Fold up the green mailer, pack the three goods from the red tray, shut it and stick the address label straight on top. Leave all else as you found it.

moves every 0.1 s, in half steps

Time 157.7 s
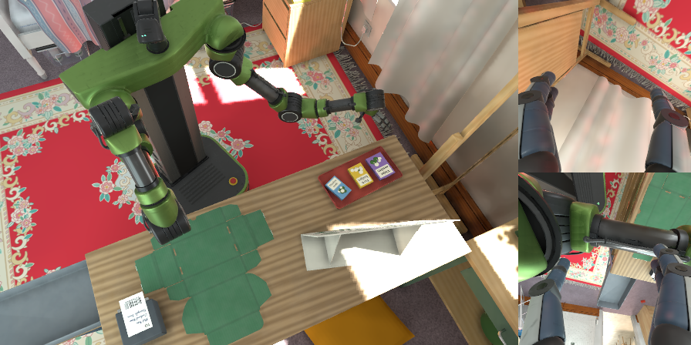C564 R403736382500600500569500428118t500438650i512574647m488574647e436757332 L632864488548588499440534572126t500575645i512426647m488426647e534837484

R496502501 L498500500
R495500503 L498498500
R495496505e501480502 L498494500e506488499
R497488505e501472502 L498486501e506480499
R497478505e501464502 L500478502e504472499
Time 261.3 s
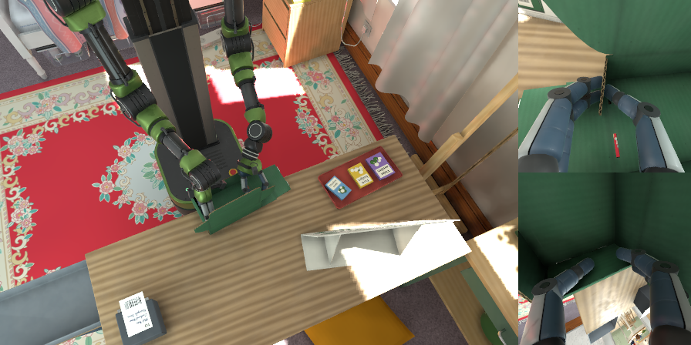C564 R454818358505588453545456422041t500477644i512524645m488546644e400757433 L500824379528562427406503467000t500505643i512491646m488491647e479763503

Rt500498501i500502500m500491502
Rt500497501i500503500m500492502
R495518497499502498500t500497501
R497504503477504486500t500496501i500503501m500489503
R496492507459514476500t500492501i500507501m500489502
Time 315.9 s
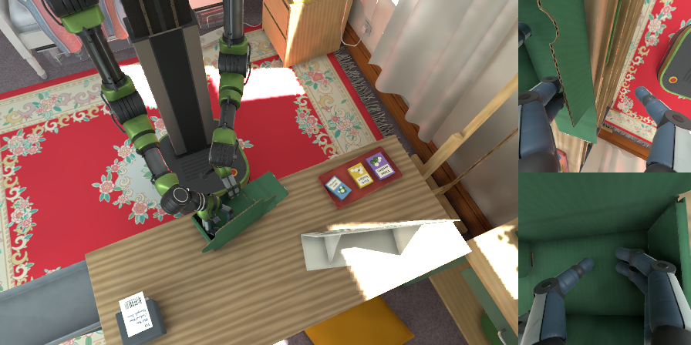C564 R469826350537587468422510439031t500475646i512523647m488523646e393757430 L472826390517594471453534582086t500552646i512448646m488450646e477760477

hold
L496502499
hold
Li500502500
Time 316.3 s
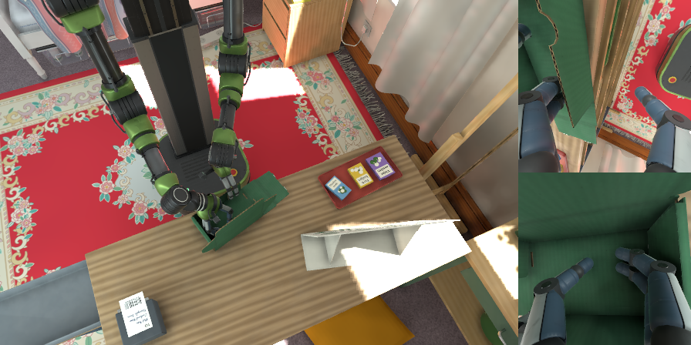C564 R469826350537587468422510439031t500475646i512523647m488523646e393757430 L471826390517594471453534582086t500552646i512449647m488450646e477760477

Li500502500
L500502500
L517504496494502499500
L541506493489508495500
L566510497481522491500
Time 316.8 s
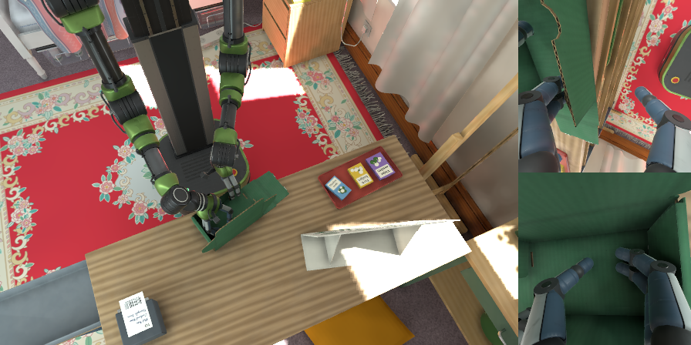C564 R469826350537587468422511439031t500475646i512523647m488523646e393757430 L474826389517593468455536582085t500552646i512450647m488450646e478760478

L582512509476538490500
L586520527468544486500
Rm500507503 L579526539461542484500i500499500
L557530555455516481500
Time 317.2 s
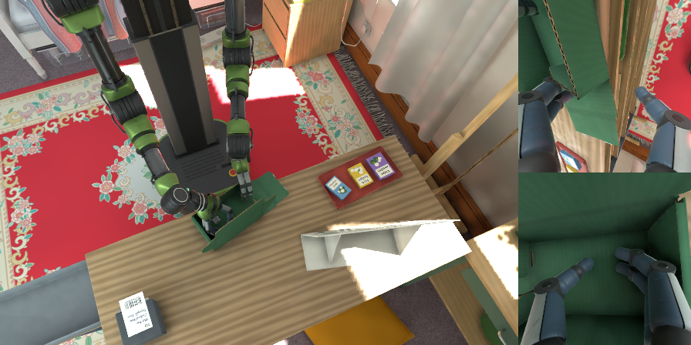C564 R469826350537587468422511439031t500475646i512523647m488523646e393757430 L488829391513585450476552582085t500552646i512451647m488450646e480762491

L532532565453486481500
L507524582455458481500
L490516594457442482500
Rm500506503 L489522596463446483500
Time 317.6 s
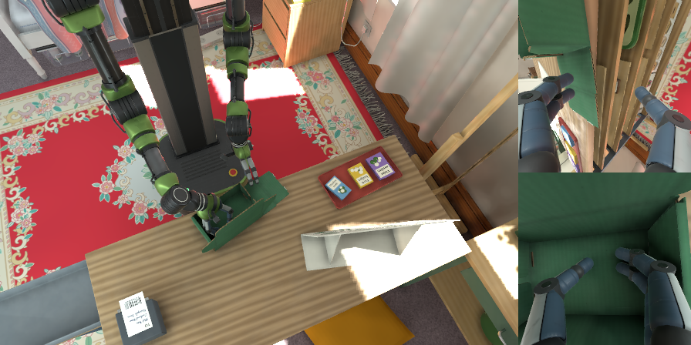C564 R469826350537587468422511439031t500475646i512523647m488523647e393757430 L492832404532568434472573562085t500552646i512450647m488450646e479762513

L498538586468462486500
L512562562478484489500
L521578540485500492500
L526574510493506494500
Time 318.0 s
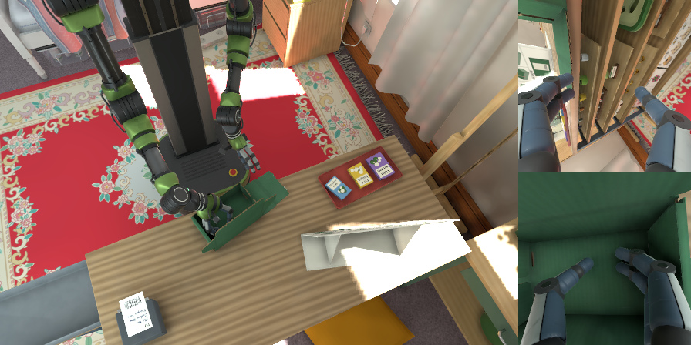C564 R469826350537587468422510439031t500475646i512523647m488523647e393757430 L494840415547555431469584545085t500552646i512450647m488450646e482760523

Rm500506502 L528560486
L527538463
L530522454
L524510460
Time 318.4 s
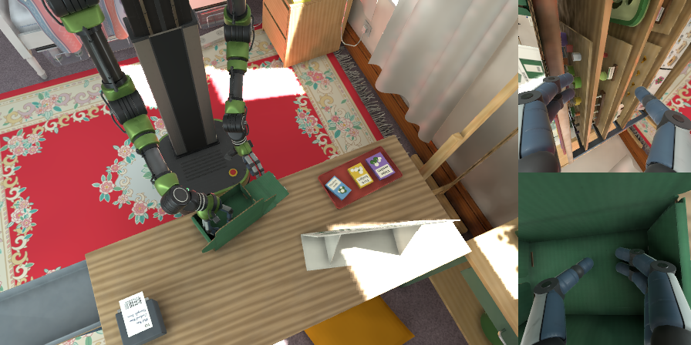C564 R469826350537587468422510439030t500475646i512523647m488523647e393757430 L499848411546553429471585545085t500552646i512450647m488450646e480761517

L514504477500500500500
hold
hold
Rm500507502
hold
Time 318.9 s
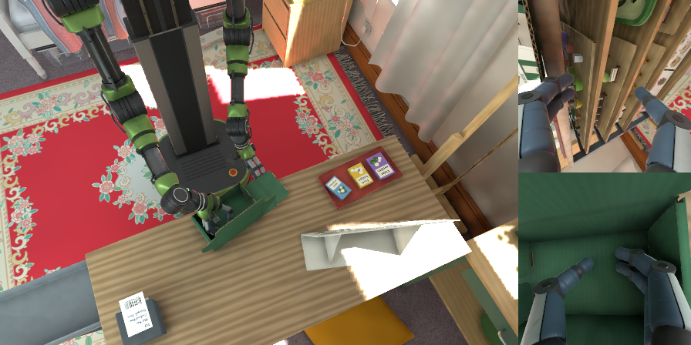C564 R469826350537587468422510439031t500475646i512523647m488523647e393757430 L501848409546553429471585545085t500552646i512450647m488450646e479762514

L496492499497500505500
L495470497491496519500
L493444496486494534500
L492426490485494546500i500499499
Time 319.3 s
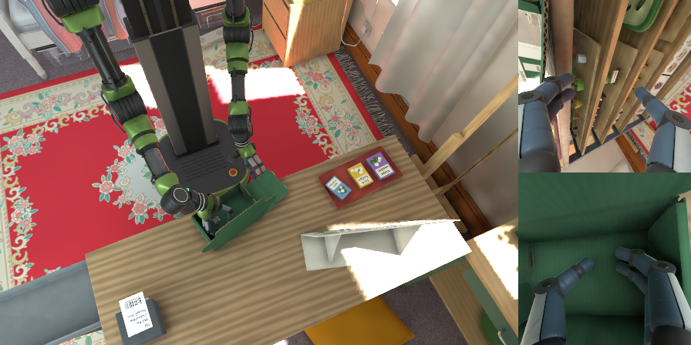C564 R469826350537587468422511439031t500475646i512523647m488523646e393757430 L500844408543554428463583541085t500552646i512451647m488450646e478761518

L489418487486498552500
L487414478491500555500
Rm500506503 L483414475496504550500
L482418471503508538500i500497500
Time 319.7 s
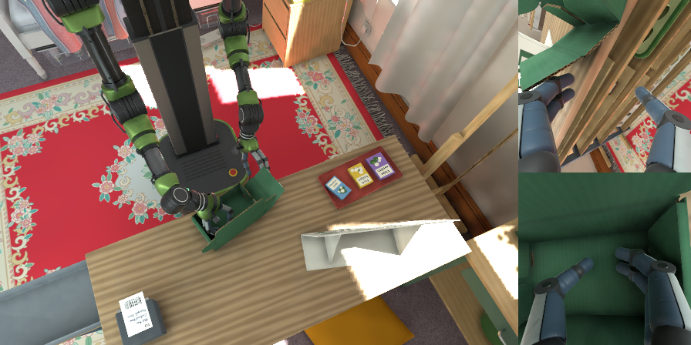C564 R469826350537587468422511438031t500475646i512523647m488524646e393757429 L498830406526561425439571536085t500552646i512451646m488450646e474760521

L481428469512514517500i500497500
L480438464522518495500
L480450462528522476500i500498500
L479458460531526464500
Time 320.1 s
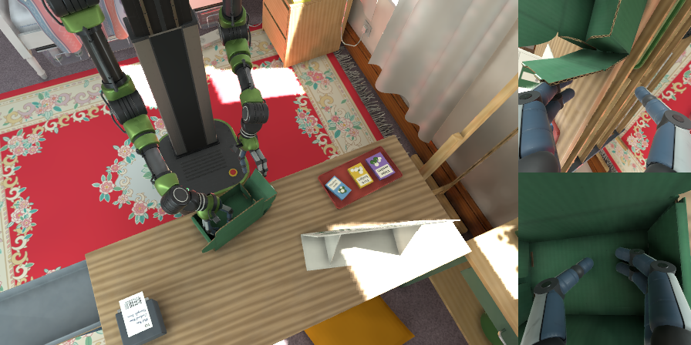C564 R469826350537587468422511439031t500475646i512523647m488523647e393757430 L495819400517569429441564548086t500552646i512449646m488450646e476761515

L476466461530528460500t500499500i500501500
L476472463528530459500i500501500
L479480466521528462500m500502500
L486486472512524466500t500491500i500506500m500508500
